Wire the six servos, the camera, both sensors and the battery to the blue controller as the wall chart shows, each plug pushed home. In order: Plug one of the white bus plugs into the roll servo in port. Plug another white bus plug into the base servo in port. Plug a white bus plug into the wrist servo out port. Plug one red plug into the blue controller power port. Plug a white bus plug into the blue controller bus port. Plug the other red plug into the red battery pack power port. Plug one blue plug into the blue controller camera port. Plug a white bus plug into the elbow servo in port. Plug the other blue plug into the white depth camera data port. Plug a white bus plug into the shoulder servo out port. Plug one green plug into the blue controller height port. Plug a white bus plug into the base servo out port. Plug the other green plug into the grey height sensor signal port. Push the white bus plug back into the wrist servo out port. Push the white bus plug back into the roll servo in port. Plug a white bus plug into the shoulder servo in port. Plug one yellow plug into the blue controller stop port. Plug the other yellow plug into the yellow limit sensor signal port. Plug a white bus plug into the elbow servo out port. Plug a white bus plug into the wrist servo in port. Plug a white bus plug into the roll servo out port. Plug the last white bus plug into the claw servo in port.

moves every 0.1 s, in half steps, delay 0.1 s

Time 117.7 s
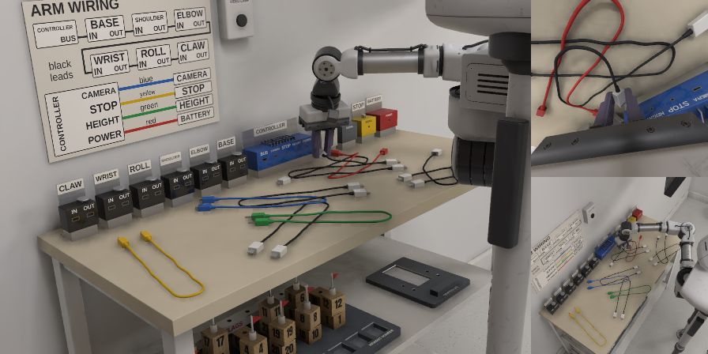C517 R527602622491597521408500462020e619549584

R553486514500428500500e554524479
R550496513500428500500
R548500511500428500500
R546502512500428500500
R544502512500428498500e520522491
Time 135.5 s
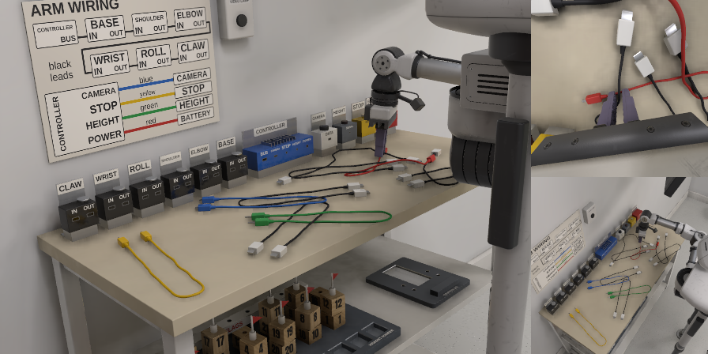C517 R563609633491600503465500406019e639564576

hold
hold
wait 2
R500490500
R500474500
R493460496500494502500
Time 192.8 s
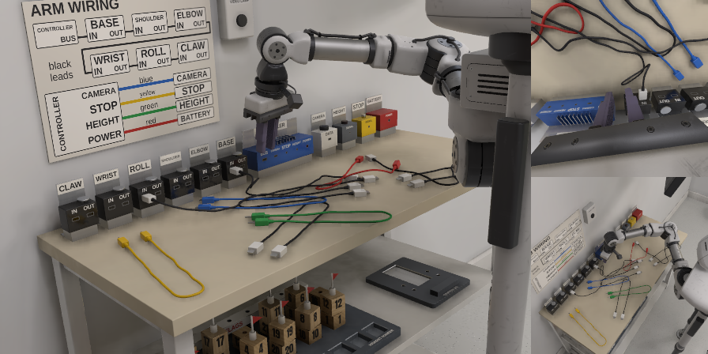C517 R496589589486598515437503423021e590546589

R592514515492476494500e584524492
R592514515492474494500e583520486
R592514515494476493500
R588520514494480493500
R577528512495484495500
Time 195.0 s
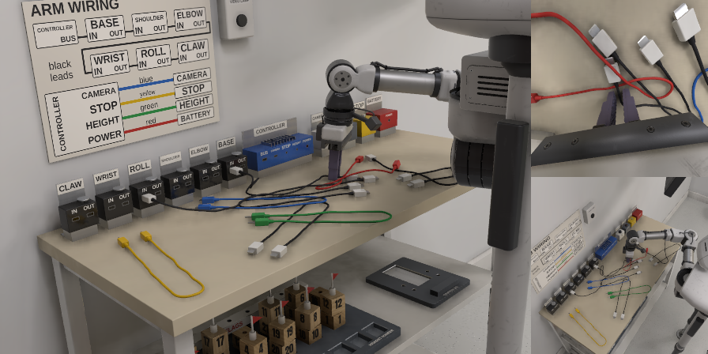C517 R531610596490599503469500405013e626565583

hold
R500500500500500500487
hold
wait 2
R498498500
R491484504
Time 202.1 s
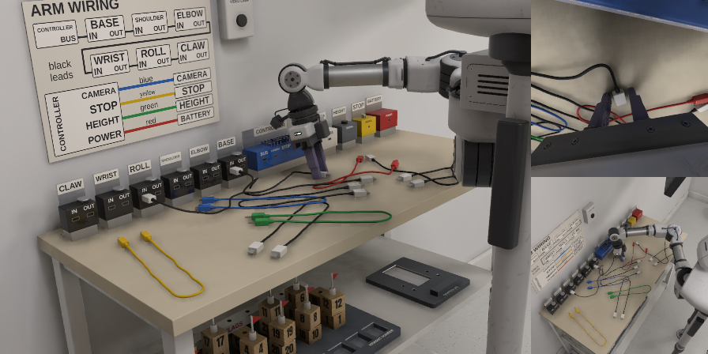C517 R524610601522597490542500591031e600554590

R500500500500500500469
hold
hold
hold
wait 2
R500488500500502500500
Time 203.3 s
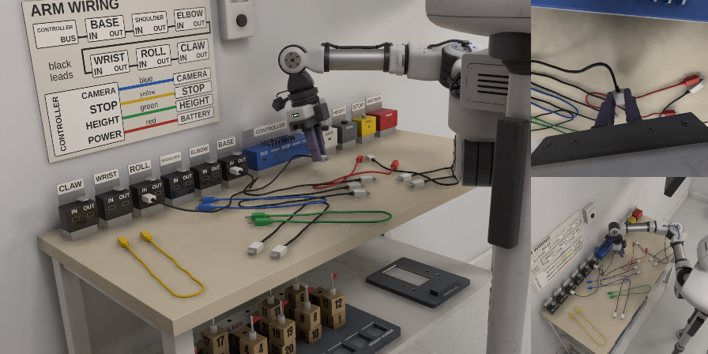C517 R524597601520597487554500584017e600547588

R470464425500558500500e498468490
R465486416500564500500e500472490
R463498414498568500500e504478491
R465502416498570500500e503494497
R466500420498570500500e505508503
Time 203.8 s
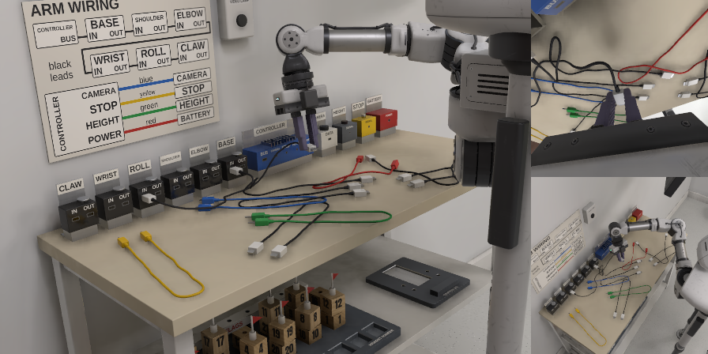C517 R516588581510597478591500541017e600538585

R467500422498568500500e502520508
R466500426498568500500e496524509
R461502431500570500500e489514507
R451502440500570500500e477504506
R443500450498570500500e466494502
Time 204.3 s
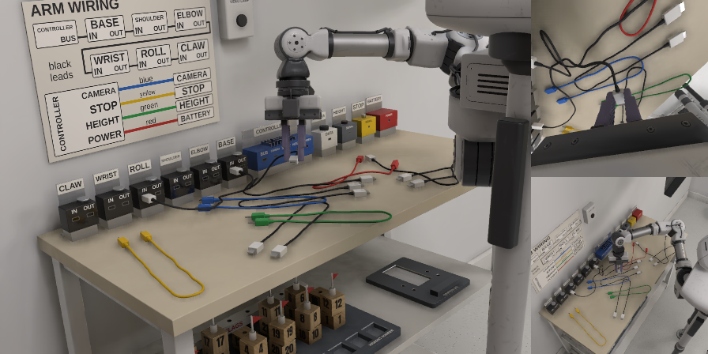C517 R507588561495597476597500477017e600541586

R435500460498570500500e456498505
R429502470500570502500e446502505
R426502477500570502500e437504503
R427500479500570500500e431508502
R425500477500570500500e425500496
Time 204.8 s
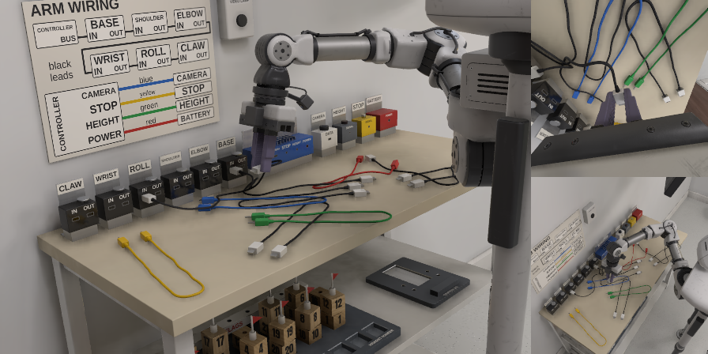C517 R489589550481597484563500422017e586541587

R422500476500570502500e421496490
R422500476500570502500e414496484
R420500476500570502500e407506481
R416500475500570502500e401504473
R411500474500568502500e395508464
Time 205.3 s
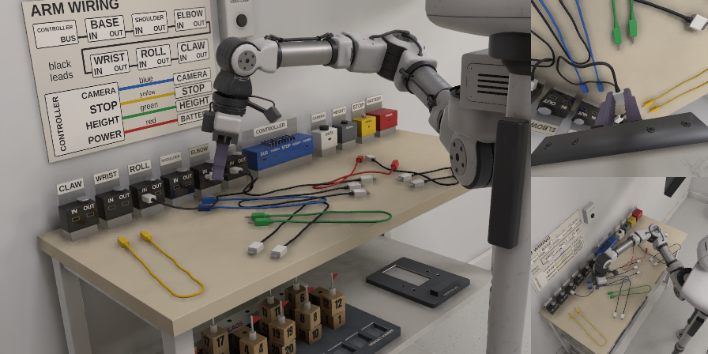C517 R468589543475597500501500400017e563541584

R409500473500566500500e394502452
R409502471500564500500
R411508472502558501500
R414520476502552501500
R429538488500540502500
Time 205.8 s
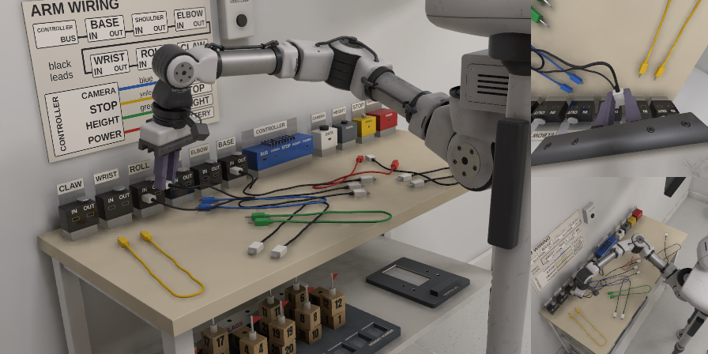C517 R443590535480597514444500417017e535542570

R457554502500526502500e461522474
R477550514500512502500e484520494
R484530520e494514499
R487512515500500500500
hold
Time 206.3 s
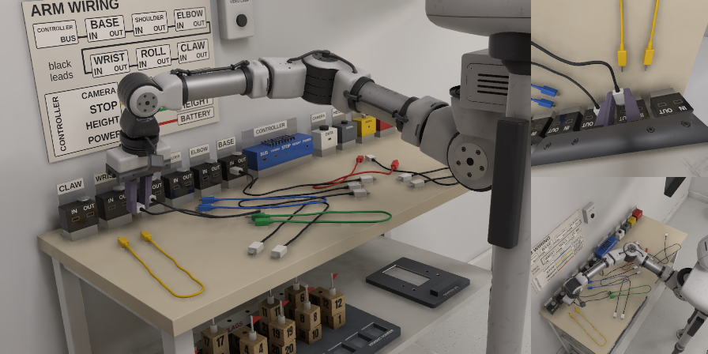C517 R432601536483597519427500431017e524546563

hold
hold
R500500502
hold
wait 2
R494500508499502502500
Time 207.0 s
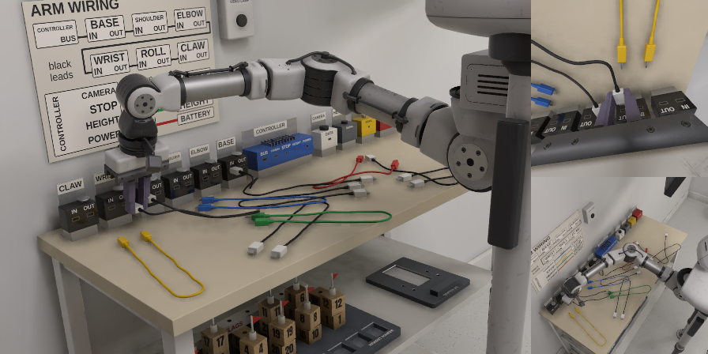C517 R431601536483597519427500431017e524547562

R489500515499504502500
R489500513
R492500508
R492500508
R492500510
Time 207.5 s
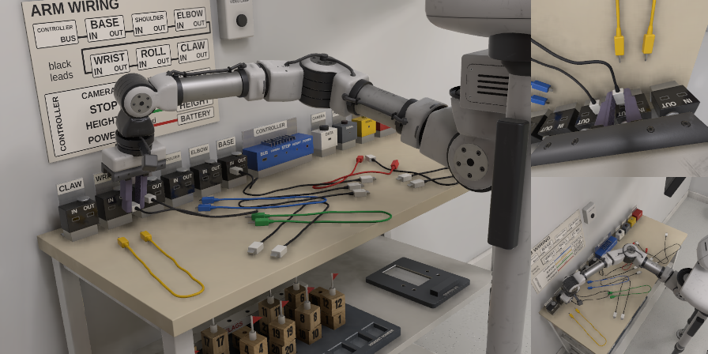C517 R429601539482597518426499433017e523548562

R489500513
R484500520
R484500520500500502500
hold
R496502507
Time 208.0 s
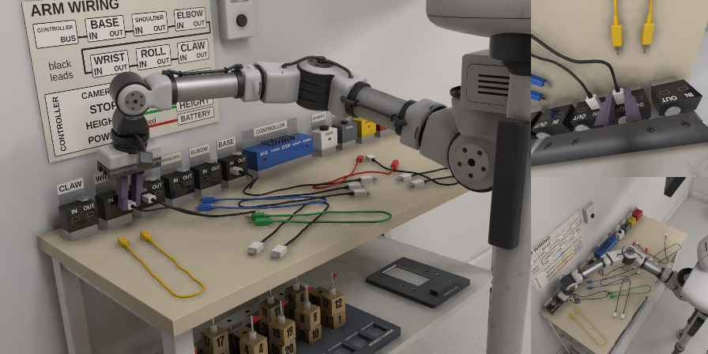C517 R426601541483597517426499432017e522549561

R500502502
hold
R502500501
hold
R500500502
hold
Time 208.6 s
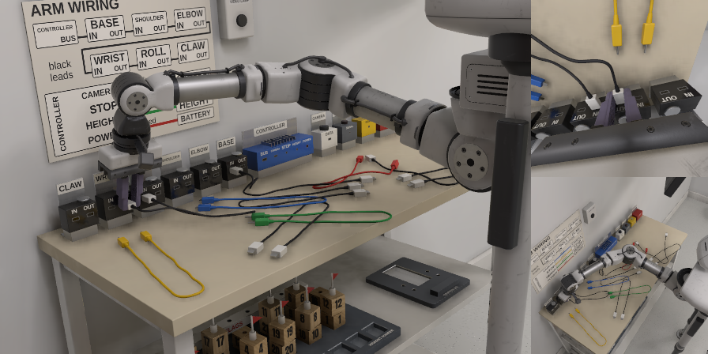C517 R426601541481597518426498432017e522549562

R499500504
R496500507
R494500510502502500500
R493500512
R496500507
R499500504e505494503
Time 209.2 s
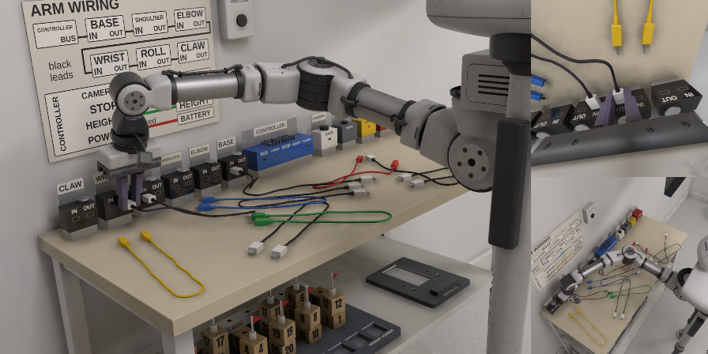C517 R426601541483597517426499432017e522549561

Re504490501
R499500504
hold
hold
R499500504502500500510
R499500504502500500505
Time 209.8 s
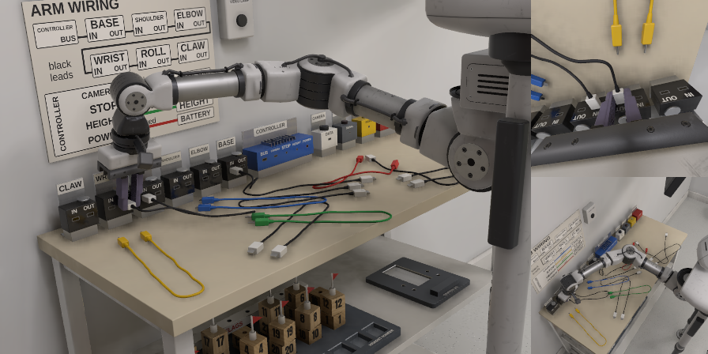C517 R426601541482597518426499432017e522548561

hold
hold
hold
hold
R501486496
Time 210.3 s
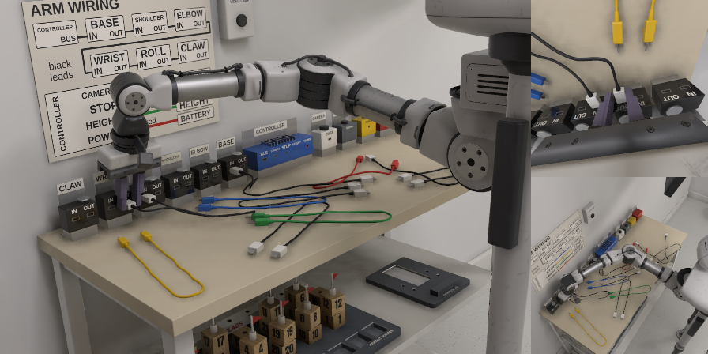C517 R426601542482597519426500433022e522548561

R506462492
R519446491500502500500
R536444497500504500500
R555454514498508500500e544466528
R575474529498512500500e564470544
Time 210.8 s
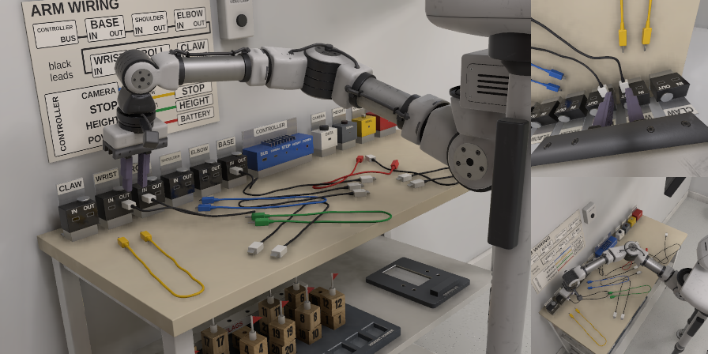C517 R432589541482597519425499434022e525543562

R587492539500514498500e572484552
R593504543500516498500e572514559
R591506546498520499500
R591508546498522499500
R591506546500522498500
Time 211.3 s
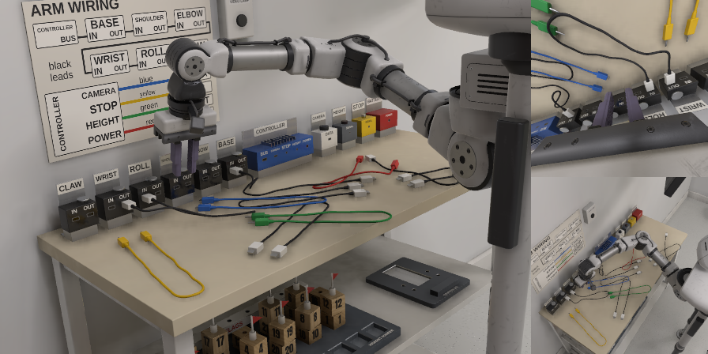C517 R456588552485597520416498447022e544542576

R591506546500522498500e580498532
R589506546497524497500e582492525
R589506544497526497500
R591506544500526498500
R591506546500526498500
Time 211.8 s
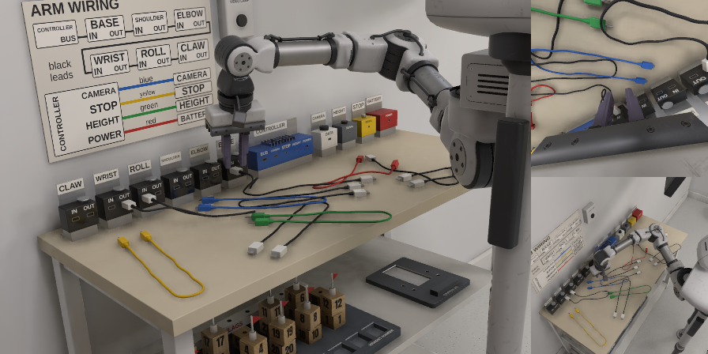C517 R480589565491597522406499467022e567541585

R589506546498526499500e587502510
R589506544498526499500e587498504
R589506544498528499500e588500499
R589506544498528499500e587504495
R589504544500526498500e586506491
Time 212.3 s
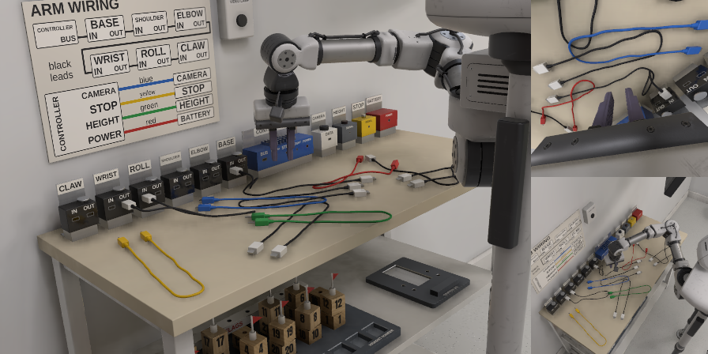C517 R505591578497597522400499491022e591542587

R591504544500526498500e587508487
R591506544498526499500e589494476
R589506544498526500500e583490470
R589504544500524500500e581502470
R589504544500522498500e577512471
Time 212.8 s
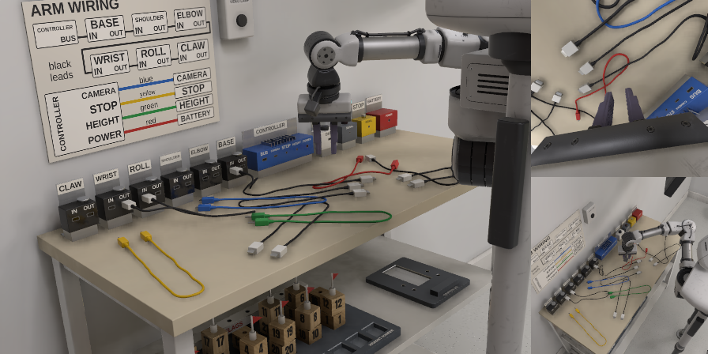C517 R529592590503598521401499516022e616542583

R589504546498522499500e574512468
R591506546498522500500e571512462
R591506544500520500500e567512461
R589506544500518498500e561514463
R585512543500514498500e555516464
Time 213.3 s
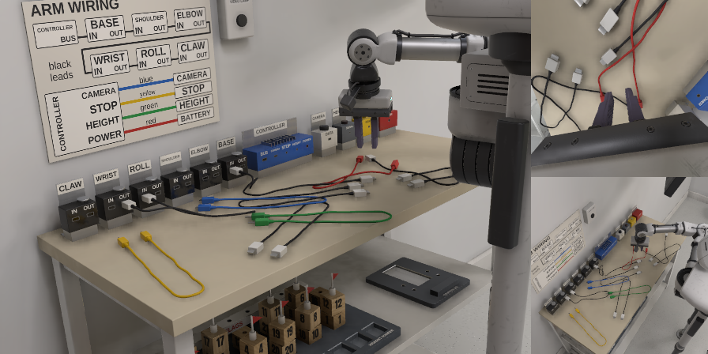C517 R554594603507598519406499535022e636545573

R577522537500512500500e547520466
R556528528500510500500
R530530515
R512524507
R504512501
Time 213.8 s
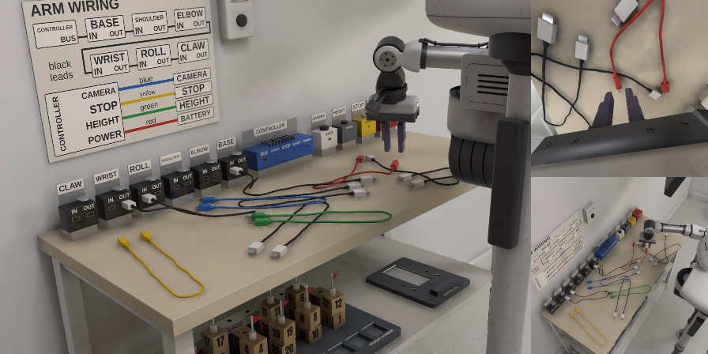C517 R569600610508598518410500543022e647551566

R500502500500502500500
hold
hold
hold
R497518497491504504500
R495538495483506508500
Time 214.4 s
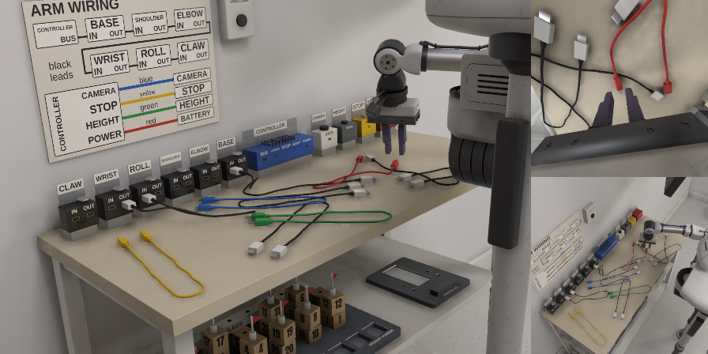C517 R569601611508598518410500544022e648552566

R497542497487506507500
R500532498
R500516498
hold
hold
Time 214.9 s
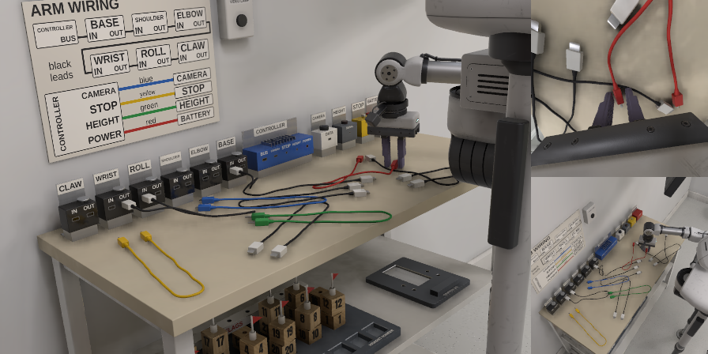C517 R568609610505599509412500547022e648558567

hold
R502500500500500500478
hold
R500500500
hold
hold
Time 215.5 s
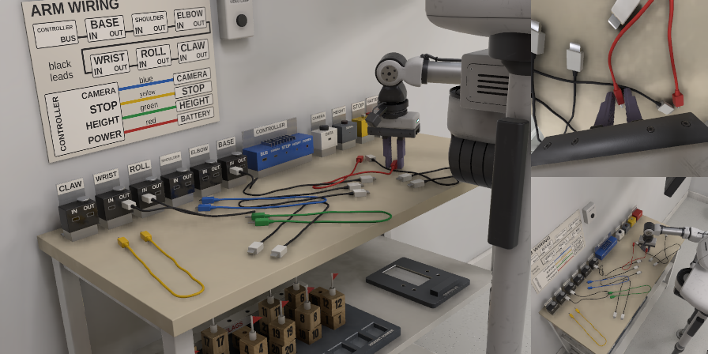C517 R568609610505599509412500547012e648558567

hold
R500488500500498500500e498486499
R500466500498496500500
R490444502498484500500
R475432506496464501500
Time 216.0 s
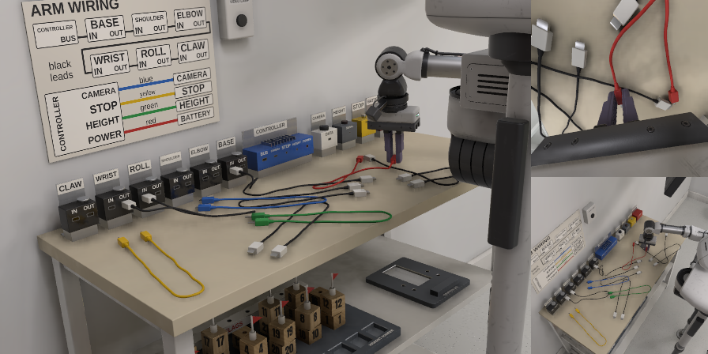C517 R568604610504600509410500544011e648556567

R456442513492448502500
R440464517492440502500e452492538
R430486519492436502500e444498542
R430496519492436502500e437502544
R431500521492436500500e437484536
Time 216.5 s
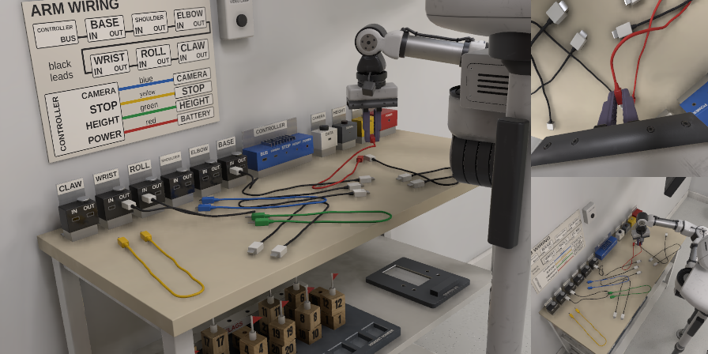C517 R554594613500600503400500493011e637553575

R431500521493436498500e432480533
R427502520495438497500e423498537
R421506523495440497500e416506537
R428516524495450497500e421510531
R444532524498470499500e440516523
